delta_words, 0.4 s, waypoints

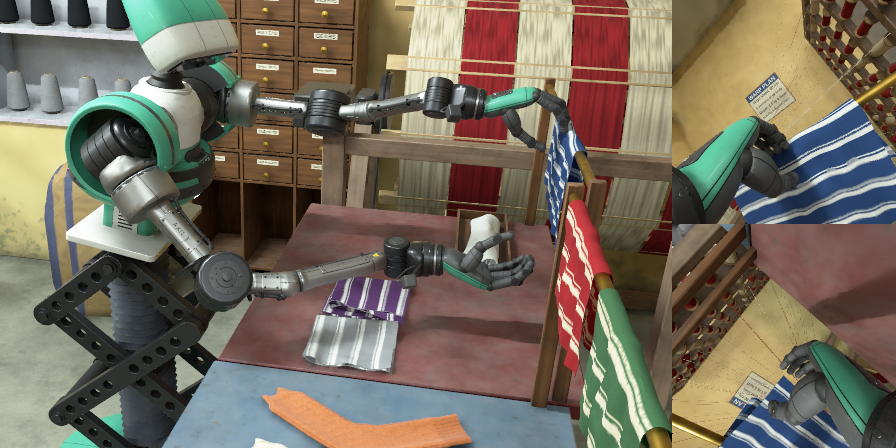R 343 537 1181, 75 -64 -14, 63 77 -12, 49, tips 15 15 124, 21 79 125, 4 79 125, -13 80 122, -28 81 109. L 412 357 1307, 74 67 -13, -66 75 12, 37, tips 15 -20 125, 21 -71 125, 4 -73 125, -12 -74 121, -28 -76 109. Base. Camera 1513, 1 39 92, 100 -3 0

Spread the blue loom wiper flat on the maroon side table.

R right 1 down 1 tipaway 0t500500500i500500500r500500500l500500500 L left 13 down 3 away 4 tipleft 1 open 1t500500500i500498501m500500500r500500500l500500500 B500500500
